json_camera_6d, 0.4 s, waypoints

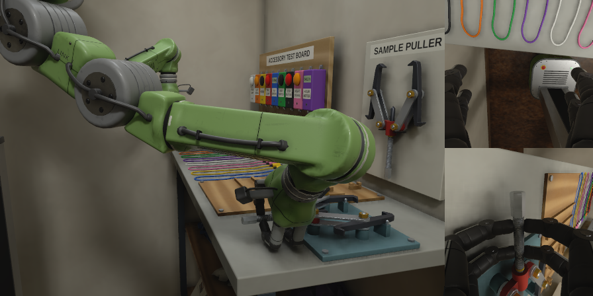R 86 129 608, -17 52 84, -16 -85 50, 6, tips 19 -11 129, 18 11 130, -18 11 130, -18 -11 130. L -186 -79 1200, 1 98 18, 31 17 -94, 126, tips 18 74 147, 18 -74 147, -18 -74 147, -18 74 147. Base. Camera 259, -1 -98 -18
{"right": {"position": [0.086, 0.129, 0.608], "rotation": [-0.972, 0.054, -0.229, -0.164, -0.852, 0.497], "gripper": 0.006, "thumb": [0.019, -0.011, 0.129], "index": [0.018, 0.011, 0.130], "middle": [-0.018, 0.011, 0.130], "ring": [-0.018, -0.011, 0.130]}, "left": {"position": [-0.186, -0.079, 1.200], "rotation": [0.951, -0.062, 0.303, 0.309, 0.171, -0.936], "gripper": 0.126, "thumb": [0.018, 0.074, 0.147], "index": [0.018, -0.074, 0.147], "middle": [-0.018, -0.074, 0.147], "ring": [-0.018, 0.074, 0.147]}, "base": [0.000, 0.000, 0.000]}

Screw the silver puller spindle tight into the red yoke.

{"right": {"position": [0.086, 0.130, 0.605], "rotation": [-0.972, 0.046, -0.229, -0.170, -0.810, 0.561], "gripper": 0.009, "thumb": [0.018, -0.013, 0.130], "index": [0.018, 0.012, 0.130], "middle": [-0.018, 0.012, 0.130], "ring": [-0.018, -0.012, 0.130]}, "left": {"position": [-0.186, -0.079, 1.199], "rotation": [0.951, -0.062, 0.303, 0.309, 0.172, -0.935], "gripper": 0.126, "thumb": [0.018, 0.074, 0.147], "index": [0.018, -0.074, 0.147], "middle": [-0.018, -0.074, 0.147], "ring": [-0.018, 0.074, 0.147]}, "base": [0.000, 0.000, 0.000]}
